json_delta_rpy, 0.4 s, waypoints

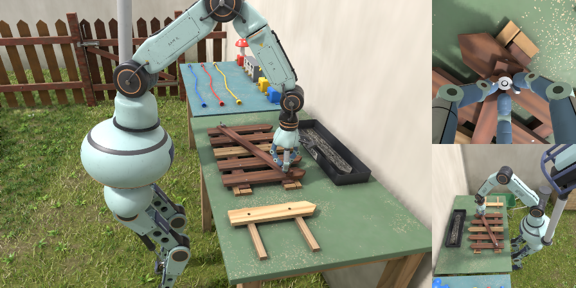R 459 -189 65, 1 0 -100, -98 -21 0, 18, tips 0 -17 146, 22 9 148, -9 5 143. Base. Camera 64 -1003 673, 16 84 -51, 98 -18 0

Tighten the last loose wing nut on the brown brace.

{"arm": {"position": {"x": -7.8, "y": 0.8, "z": 45.1}, "rotation": {"roll": 0.2, "pitch": 0.0, "yaw": 0.8}, "grip": 0.52, "thumb": {"thumb_x": 0.0, "thumb_y": -35.5, "thumb_z": -1.9}, "index": {"index_x": 16.1, "index_y": 12.9, "index_z": -0.9}, "middle": {"middle_x": -26.9, "middle_y": 15.8, "middle_z": 3.1}}, "base": {"forward": 0.4, "left": 0.4, "turn_left": 0.0}}
